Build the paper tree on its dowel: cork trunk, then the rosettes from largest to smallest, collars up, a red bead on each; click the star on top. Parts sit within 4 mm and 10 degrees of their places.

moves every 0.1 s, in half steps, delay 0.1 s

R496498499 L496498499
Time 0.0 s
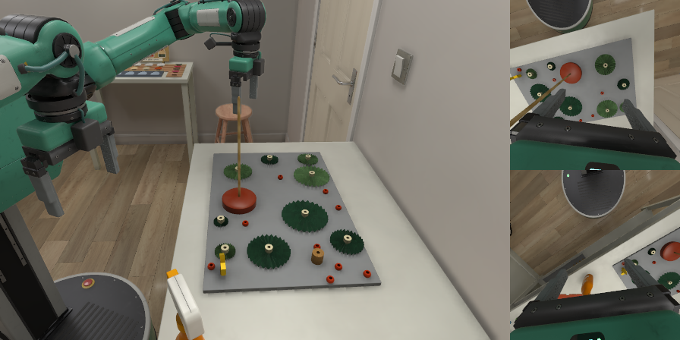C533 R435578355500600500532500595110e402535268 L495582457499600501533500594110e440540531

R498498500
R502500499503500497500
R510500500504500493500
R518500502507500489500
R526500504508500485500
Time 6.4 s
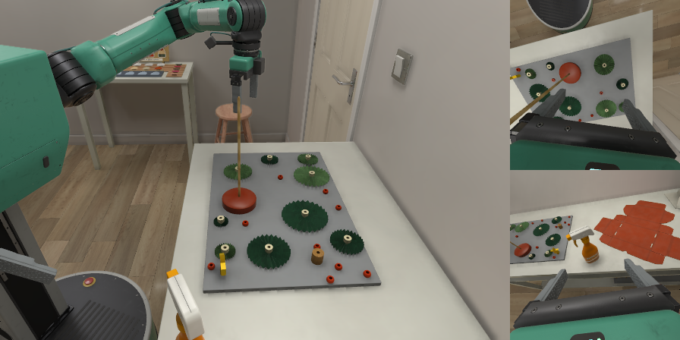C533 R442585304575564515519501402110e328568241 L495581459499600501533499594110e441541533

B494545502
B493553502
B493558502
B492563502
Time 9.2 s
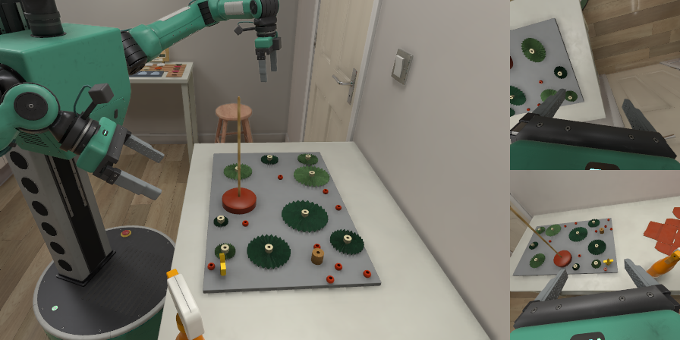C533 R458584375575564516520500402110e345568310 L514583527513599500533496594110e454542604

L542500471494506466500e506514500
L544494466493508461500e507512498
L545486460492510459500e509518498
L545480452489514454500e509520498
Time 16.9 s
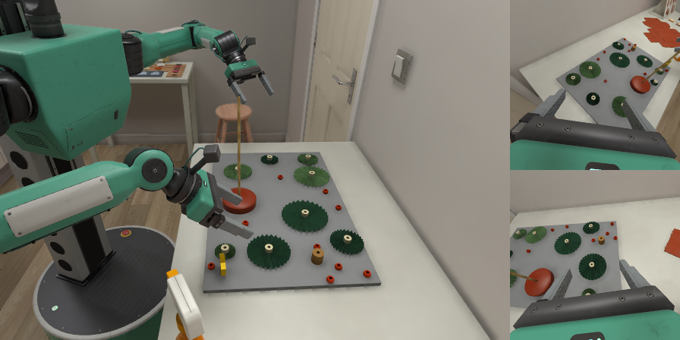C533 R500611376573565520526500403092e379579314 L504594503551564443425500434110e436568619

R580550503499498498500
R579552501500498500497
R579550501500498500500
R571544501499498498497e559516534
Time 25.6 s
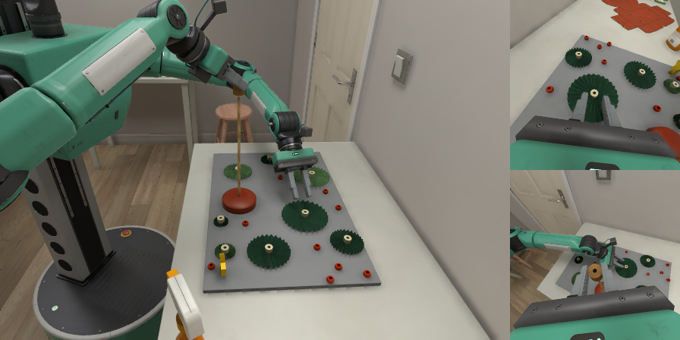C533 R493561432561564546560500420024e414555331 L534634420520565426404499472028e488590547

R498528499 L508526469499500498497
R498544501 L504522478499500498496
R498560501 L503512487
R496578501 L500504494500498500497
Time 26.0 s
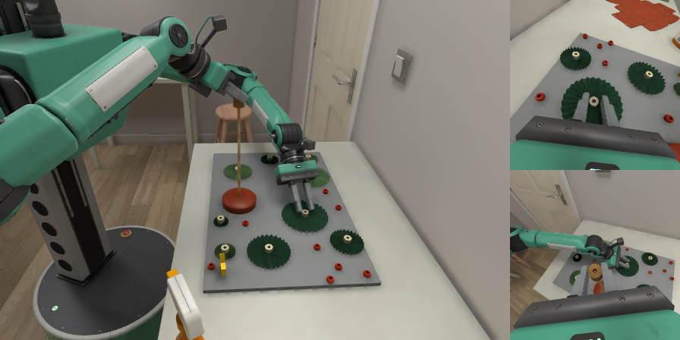C533 R493569432561564546560500420024e414558330 L536639415521564426404499472024e488593542

R496590501e494546493 Le500502494
R498596501e492548494 L498496501500500500497e501500496
R498596501e493552496 L499496502e501500496
R498600501e493556498 Le501500496
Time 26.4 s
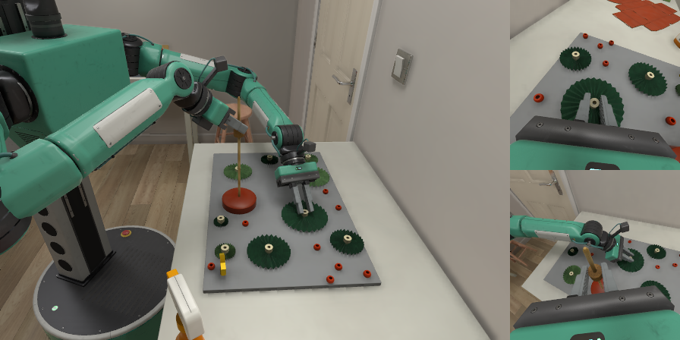C533 R493591432561564546560500420024e411571328 L536639414521564426404499472018e489593541

R498600501
R496598501
R498596501 L498496501
R498596501e494550508 L498488501
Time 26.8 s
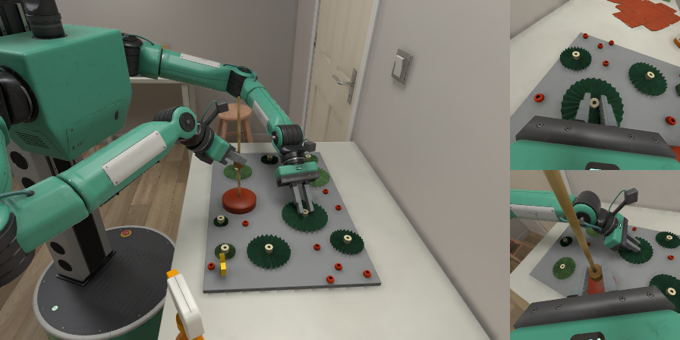C533 R493613432561564546560500420024e409584328 L536639415521564426404499472018e489592541

R498592501 L496474501
R496576501 L494452502
R496556501 L490432503
R499536502 L485414504
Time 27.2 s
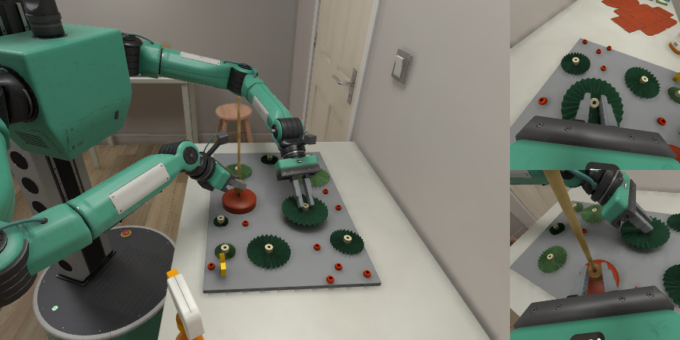C533 R493629432561564546560500420024e407592329 L536632415521564426404499472018e489590541

R499520502 L477406506
L473400507
R498500501498500501515 L471400508
L469402508e503448512
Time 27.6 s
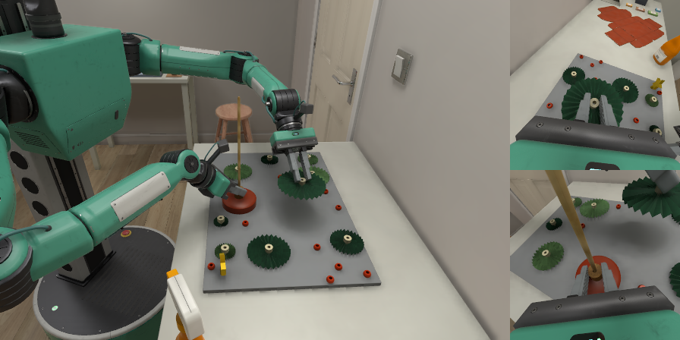C533 R493633432561564546560500420025e407596330 L531612416521564427404499472018e490580545

R498498501500500500500 L469402508
L469402508
R498496499 L469400508
R495490497 L469402508
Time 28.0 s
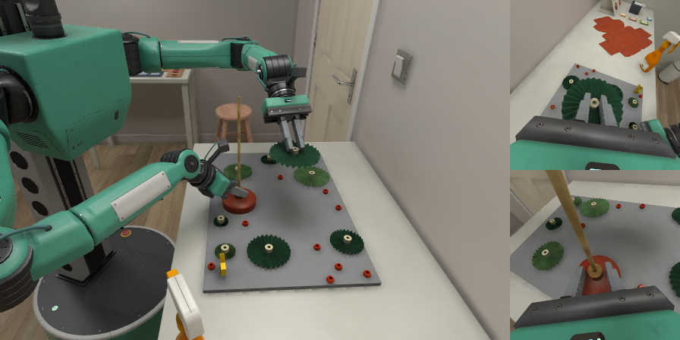C533 R493633432561565546560500420039e407595330 L525591418521565427404499472018e491569548

R487484491 L469402508
R472480474e473480476 L467400509
R461482455500504500500e453478465 L467404509
R468492430500510500500e441484464 L455410510
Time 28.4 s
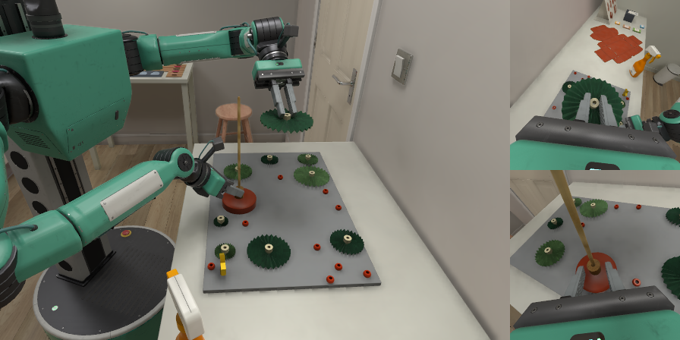C533 R488630426562565545559500419039e401592325 L517567420521565427404499472018e490556549

R489504416500516500496e439490467 L440424514
R504510416500518500500e450494476 L427450522
R512512430500516500496e465498485 L418480527
R512510451500514500500e479500491 L424498525
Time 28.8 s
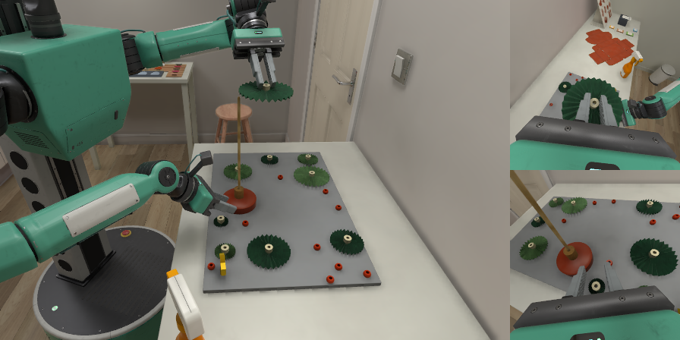C533 R488632408567564537549500413031e389590319 L502556424521565427404500472018e488549553

R507504471500508500495 L435508520
R503500489 L454510515e495496518
L469506508
R498498501 L485502504
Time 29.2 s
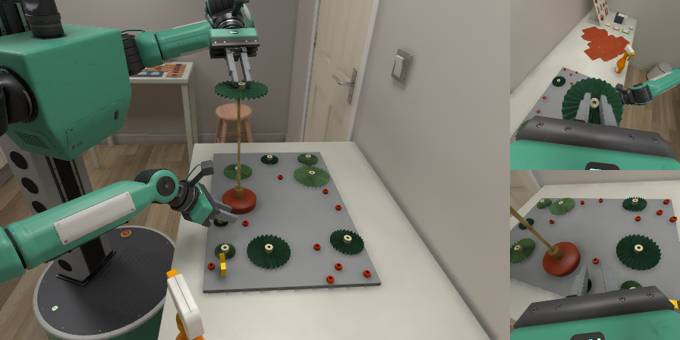C533 R489633404568564535546500411026e387590318 L492558428521565427404500472018e487548557

hold
hold
L499498502
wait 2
L499498502
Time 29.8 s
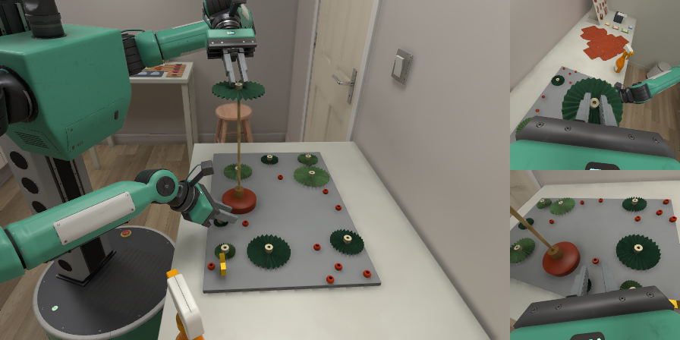C533 R489633404568565535546500411026e387590318 L491558428521565427404499472018e486548557

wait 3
R504502505 L499506502500500500497
R510508508 L499514502500500500496
R520518511 L499520502500500500509
R527524515 L498522501
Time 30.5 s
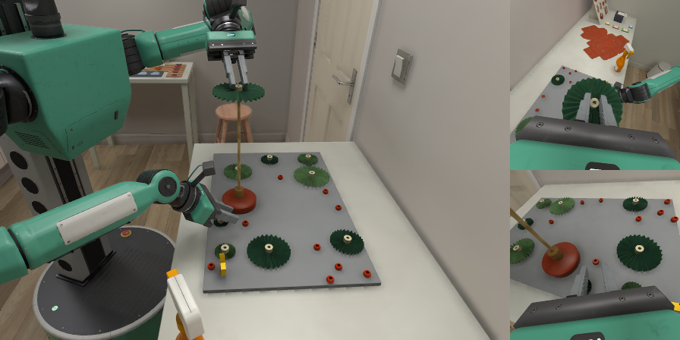C533 R491634405568564535546500411026e390592320 L491560428521565427404499472017e486550558

R529528517 L496532501
R528526517498502501497 L496544501
R520520513 L498564501
R510512508 L499580502
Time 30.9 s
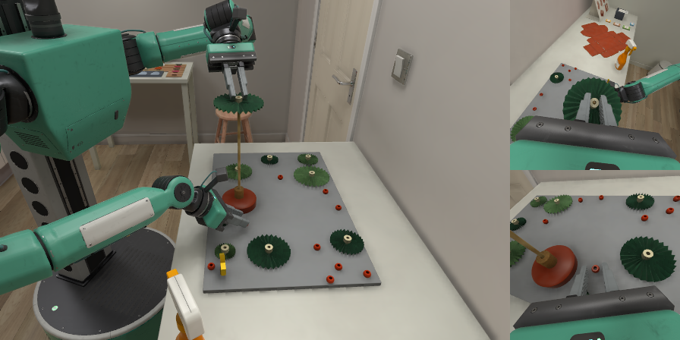C533 R497640408568565535546500411024e395595323 L491567428521565427404499472017e487553559

R503506503499500498497 L497590503e501544512
L499594502
R498498501500500500497 L498594501
L498596501
